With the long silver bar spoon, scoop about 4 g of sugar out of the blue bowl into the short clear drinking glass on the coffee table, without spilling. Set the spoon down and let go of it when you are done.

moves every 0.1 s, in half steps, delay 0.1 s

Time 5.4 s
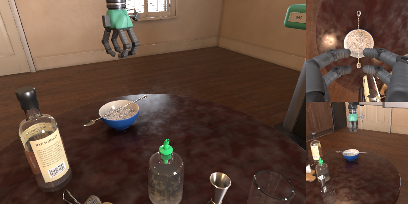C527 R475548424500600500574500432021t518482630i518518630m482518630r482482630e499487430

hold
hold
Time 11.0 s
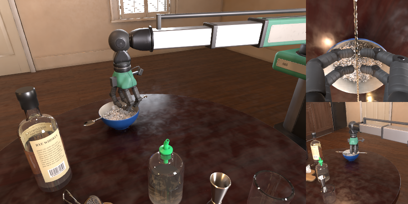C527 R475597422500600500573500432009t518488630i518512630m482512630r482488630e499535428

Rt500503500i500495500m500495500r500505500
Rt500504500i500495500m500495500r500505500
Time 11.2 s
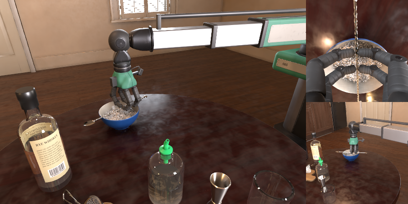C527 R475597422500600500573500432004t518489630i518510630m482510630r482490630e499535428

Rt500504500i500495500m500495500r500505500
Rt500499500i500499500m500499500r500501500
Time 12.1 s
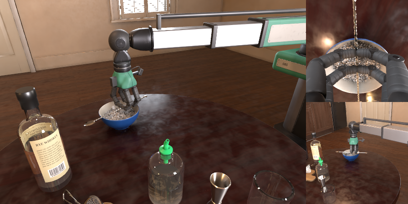C527 R475596422500600500573500432000t518492629i518506630m482507630r482493630e499535428

R500500500
R500488500e500488500
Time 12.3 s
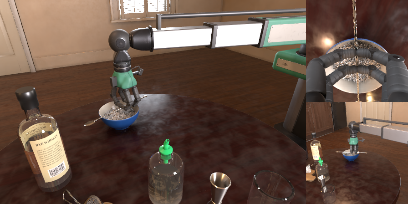C527 R475596422500600500573500432000t518492630i518506630m482507630r482493630e499535428

R500470500e500470502
R500454500e500458502
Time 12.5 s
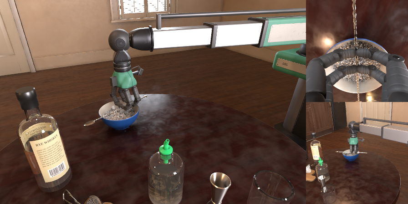C527 R475596422500600500573500432000t518492630i518507630m482507630r482493630e499534428

R500452500e500456502
R500456500e502458500
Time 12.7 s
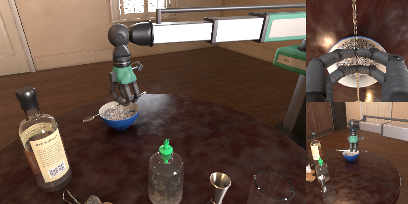C527 R475591422500600500573500432000t518492630i518507630m482507630r482493630e499529428

R500470500e502470500
hold
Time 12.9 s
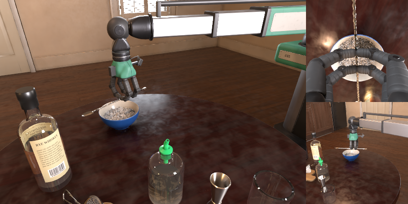C527 R475586422500600500573500432000t518492630i518507630m482507630r482493630e499524428

hold
R501502514500496500500
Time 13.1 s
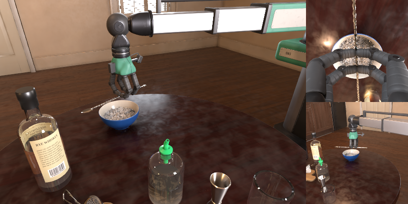C527 R475584422500600500573500432000t518492630i518507630m482507630r482493630e499523428

R501500532500490500500
R503500558498480500500
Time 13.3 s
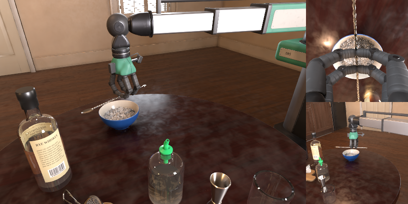C527 R475585423500600500574500433000t518492630i518507630m482507630r482493630e499523429

R503500578500472500500
R501498582508470497500
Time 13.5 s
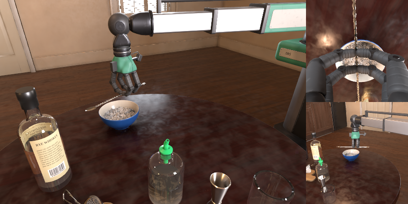C527 R475585429500600500579499438000t518492630i518507630m482507630r482493630e500523434

R498498572515470493500
R497496554521476488500
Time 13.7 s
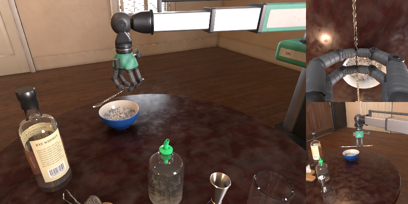C527 R476584438501600502585500448000t518492630i518507630m482507630r482493630e500523441

R497494538527482488500
R496488526531486487500
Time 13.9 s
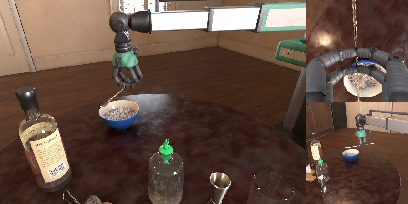C527 R476584445505599509590500456000t518492630i518507630m482507630r482493630e497523443

R496484520533486487500
R493480515533488489500
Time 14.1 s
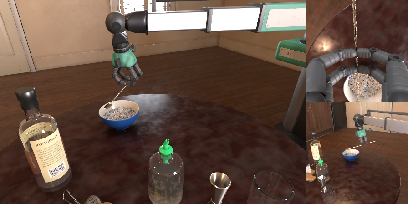C527 R476583449509597521592500461000t518492630i518507630m482507630r482493630e495523440

R495474508533488489500
R494470505533488489500
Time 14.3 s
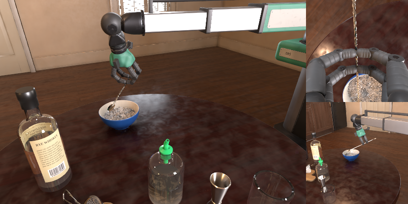C527 R475581451512593533594500466000t518492630i518507630m482507630r482493630e492523435

R494466503533488491500
R494462501534488493500
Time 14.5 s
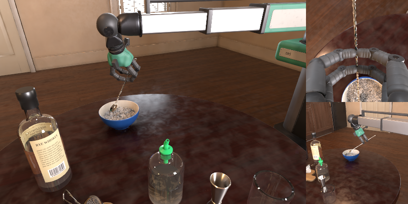C527 R475577452514588545596500470000t518492630i518507630m482507630r482493630e490523429

R495458494534488493500
R495454492534490493500
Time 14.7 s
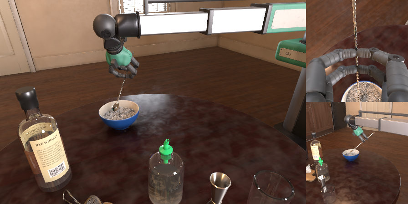C527 R474573452514581557597500475000t518492630i518507630m482507630r482493630e489523423

R497450492534490493500
R497450492534488495500
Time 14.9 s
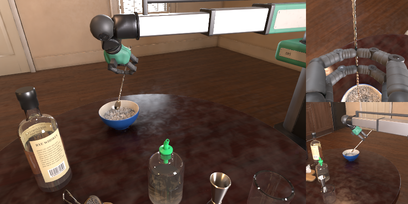C527 R473568452514573567598500479000t518492630i518507630m482507630r482493630e489523417

R499450490530488495500
R501462492524492496500
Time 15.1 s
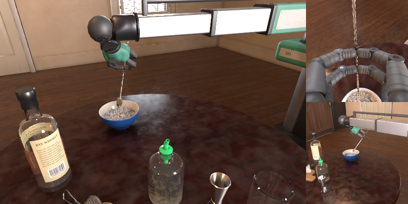C527 R473562451513563576599500483000t518492630i518507630m482507630r482493630e489523412

R502474496514494499500
hold
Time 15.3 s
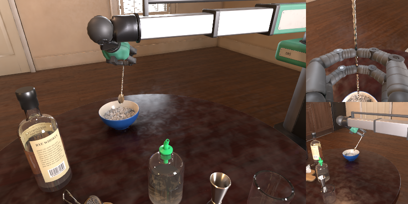C527 R473558450511556582599500486000t518492630i518507630m482507630r482493630e490523408

R500496500502500500500
hold
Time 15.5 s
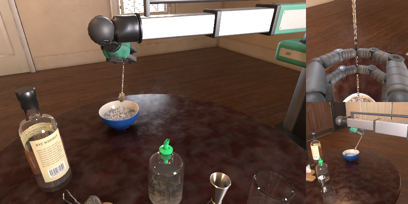C527 R473556450510554584599500488000t518492630i518507630m482507630r482493630e491523407

hold
hold
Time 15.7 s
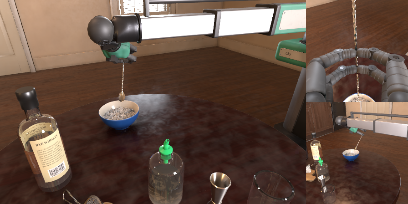C527 R473556450510553584599500488000t518492630i518507630m482507630r482493630e491523406

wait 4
R500504498
R500518498e502518498
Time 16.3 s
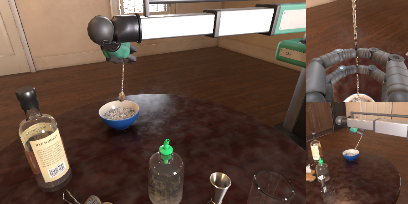C527 R473556450510553584599500488000t518492630i518507630m482507630r482493630e491523407

R500534500e502534500
R500542500e502542500
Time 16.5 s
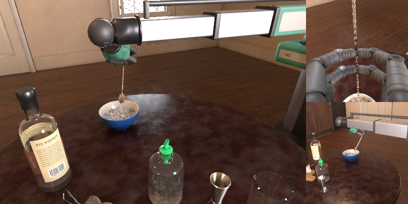C527 R473558450510553584599500488000t518492630i518507630m482507630r482493630e490525406

R500540500e502540500
R500528500e502528500
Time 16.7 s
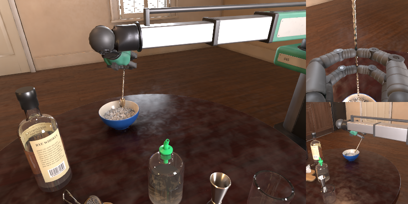C527 R473563450510553584599500488000t518492630i518507630m482507630r482493630e491529406

hold
hold
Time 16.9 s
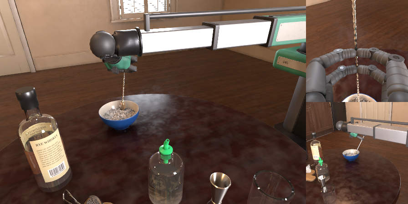C527 R473566450510553584599500488000t518492630i518507630m482507630r482493630e491533406

hold
hold
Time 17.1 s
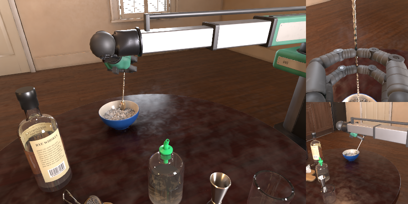C527 R473566450510553584599500488000t518492630i518507630m482507630r482493630e491533406

R500506502498498500500
R501512506494496501500
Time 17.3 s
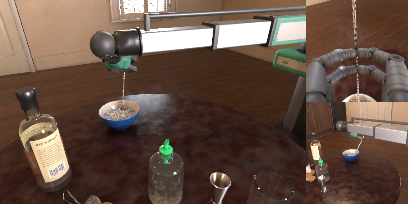C527 R473566450510554584599500488000t518492630i518507630m482507630r482493630e490533406

R501522508488498501500
R501532508482500502500
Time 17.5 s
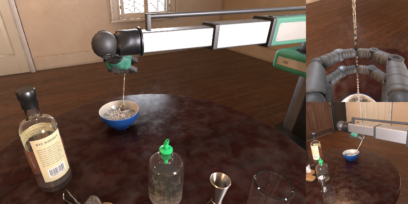C527 R473567451509556582599500489000t518492630i518507630m482507630r482493630e491533408

R501536506478500502500
R501536506476500502500
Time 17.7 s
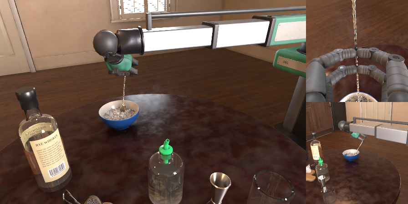C527 R473571452508562578599500489000t518492630i518507630m482507630r482493630e492533410

R500536504476500502500
R500534500476500502500
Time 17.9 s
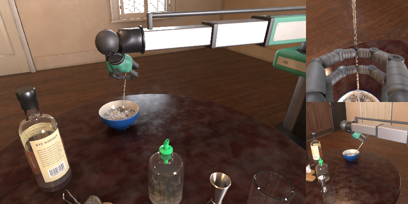C527 R473575452508569572599500489000t518492630i518507630m482507630r482493630e492533414

R500532496478500502500
R499530494478500502500
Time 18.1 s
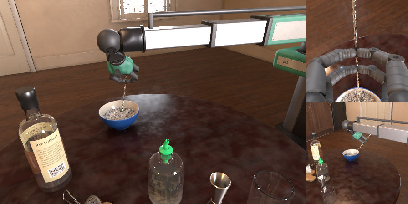C527 R473579452507575566599500489000t518492630i518507630m482507630r482493630e493533417

R499530492476500502500
R499528490476500502500
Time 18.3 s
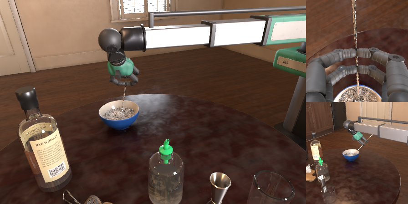C527 R473582451506581559599500489000t518492630i518507630m482507630r482492630e493533420

R499526488478500502500
R499524488478500502500t500503498i500495497m500494497r500506497
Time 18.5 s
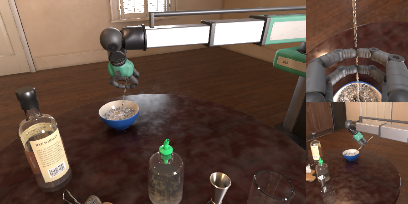C527 R473585449506585552599500489000t518492630i518507630m482507630r482492630e494533423

R499522492476500502500i500494496m500493496r500507496
R499518494476500502500t500504497i500493495r500508495
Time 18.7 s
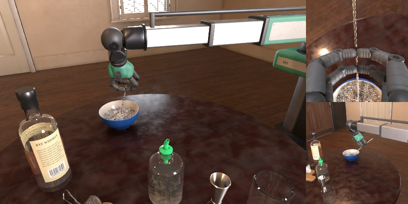C527 R473588448505589545599500489000t518492630i518507630m482507630r482492631e494533425

R499516494478500502500i500492495m500492495r500509495
R500512496482500502500t500505497i500491495m500491494r500510494
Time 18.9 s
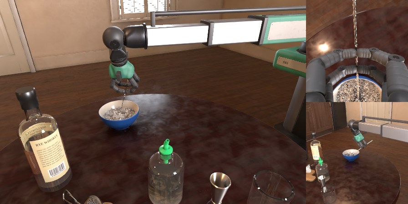C527 R473590447504593537599500489000t518492630i518507630m482507630r482492630e494533429

R500510500486500501500m500490494
Rt500506497i500490494m500489493r500511493
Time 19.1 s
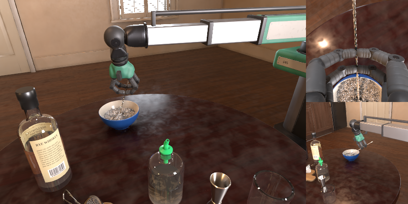C527 R473591447504595531599500489000t518492630i518507630m482507630r482493630e495533432

R500502500496500500500
Rt500507496i500488493m500488492r500513492
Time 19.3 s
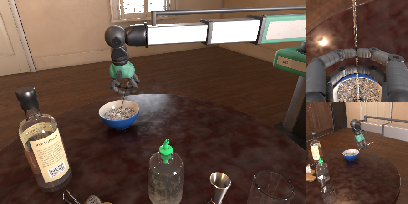C527 R473592447503596529599500489000t518492630i518507630m482507630r482493630e495533434

hold
Rt500507495i500487491m500487491r500514491
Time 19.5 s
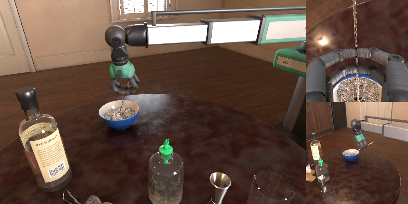C527 R473592447503596528599500489000t518492630i518507630m482507630r482493630e495533434

hold
hold
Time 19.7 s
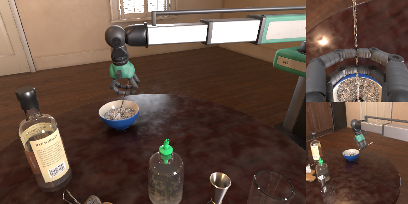C527 R473592447503596528599500489000t518492630i518507630m482507630r482493630e495533434

R500490500e502490500
R500474500e502474500
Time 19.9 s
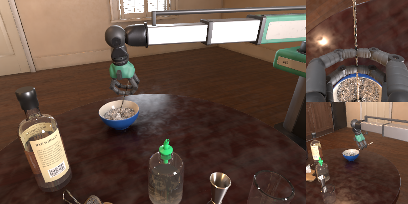C527 R473592447503596528599500489000t518492630i518507630m482507630r482493630e495533434

R500460500e502462498
R500454500e502458500
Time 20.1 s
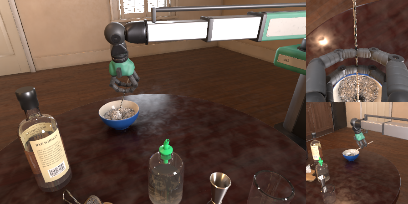C527 R473588447503596528599500489000t518492630i518507630m482507630r482493630e495530434

R500460500e502460500
R500474500e502476500
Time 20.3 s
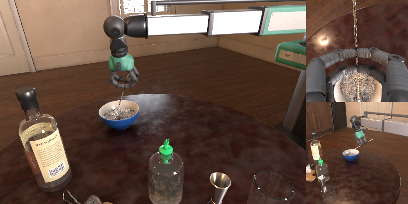C527 R473583447503596528599500489000t518492630i518507630m482507630r482493630e495525434

R500492500
hold
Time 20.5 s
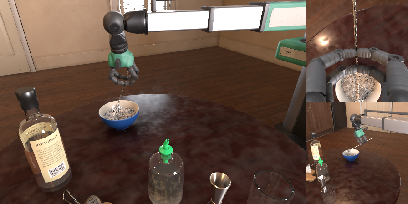C527 R473581447503596528599500489000t518492630i518507630m482507630r482493630e495522434

hold
hold
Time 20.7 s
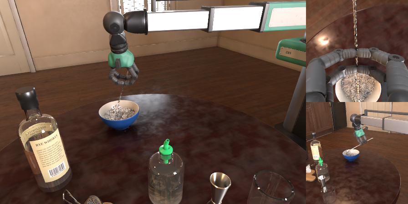C527 R473581447503596528599500489000t518492630i518507630m482507630r482493630e495522434

hold
R500502502498500500500
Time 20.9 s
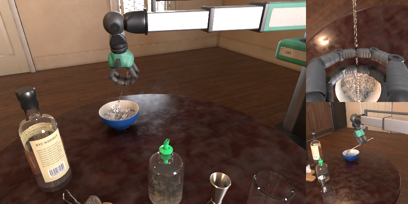C527 R473581447503596528599500489000t518492630i518507630m482507630r482493630e495522434

R501504506494500501500
R501508512488502501500
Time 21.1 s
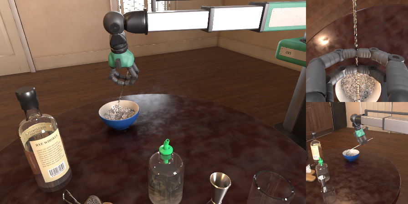C527 R473581447503596527599500489000t518492630i518507630m482507630r482493630e495522434

R501510514482502504500
R501508516478500504500
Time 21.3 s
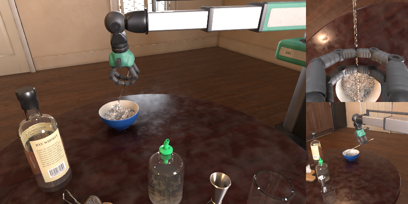C527 R473582448503598522599500488000t518492630i518507630m482507630r482493630e496522438

R503506514478500502500
R501504514478500502500
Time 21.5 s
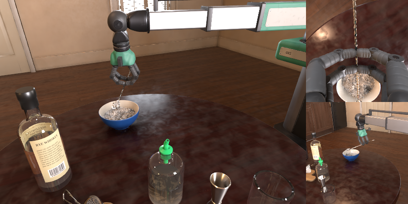C527 R473583449501599514599500488000t518492630i518507630m482507630r482493630e497522443

R501502512480500502500
R501500508484500501500
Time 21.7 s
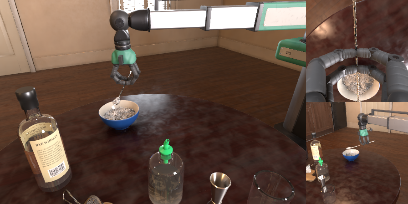C527 R473584451500600506599500488000t518492630i518507630m482507630r482493630e498522449

R500500504488500501500
R506500501
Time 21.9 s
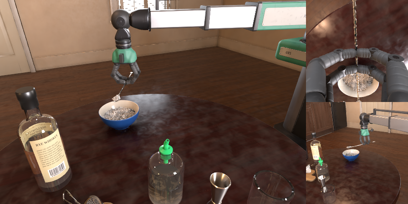C527 R473584451500600500599500488000t518492630i518507630m482507630r482493630e498522453

R508500501
R496500502
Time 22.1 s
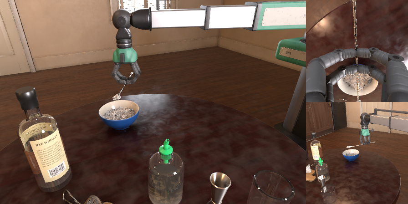C527 R474584451500600499599500488000t518492630i518507630m482507630r482493630e499522454

R486500503
R496500500
